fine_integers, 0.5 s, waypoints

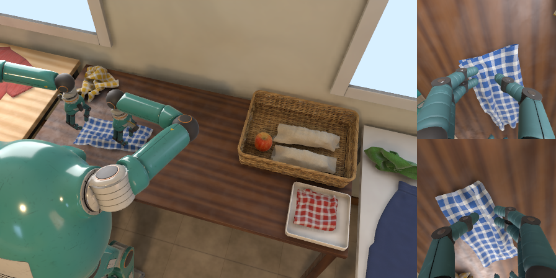R 415 -51 840, 0 0 -100, -96 28 0, 26, tips 0 -22 145, 12 21 146, -12 21 147. L 433 166 837, 0 0 -100, 96 -29 0, 28, tips 0 23 145, 12 -23 147, -12 -22 147. Base. Camera -327 -607 2050, 56 16 -81, 29 -96 2
41542,-5103,83951,-18903,25077,-9,2579,0,-2193,14524,1152,2081,14639,-1151,2113,14663,43271,16640,83742,25243,18683,-96,2840,0,2308,14548,1151,-2252,14685,-1151,-2231,14703,0,0,0

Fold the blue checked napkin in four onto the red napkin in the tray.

39673,4857,85182,-10704,29525,-77,2604,0,-2256,14596,1152,2116,14649,-1151,2122,14690,47989,17313,85039,29611,10362,-5,2844,0,2305,14471,1151,-2215,14675,-1152,-2208,14702,1,-5,0
